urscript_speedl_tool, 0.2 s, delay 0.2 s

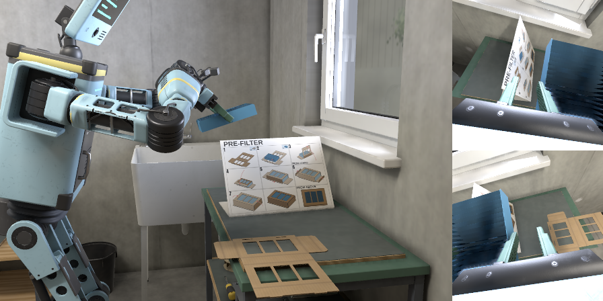R 4 139 1403, 73 67 12, 16 0 -99, 38. L -28 142 1587, 74 67 13, 17 0 -99, 38. Base. Camera 1294, 0 17 98, 100 1 0

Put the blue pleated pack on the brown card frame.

speedl(in_tool([0.000, 0.000, 0.000, 0.00, 0.00, 0.00]), a=5) # right
rq_move(162) # right
speedl(in_tool([0.000, 0.000, 0.000, 0.00, 0.00, 0.00]), a=5) # left
rq_move(162) # left
set_base([0.005, -0.004, 0.00])
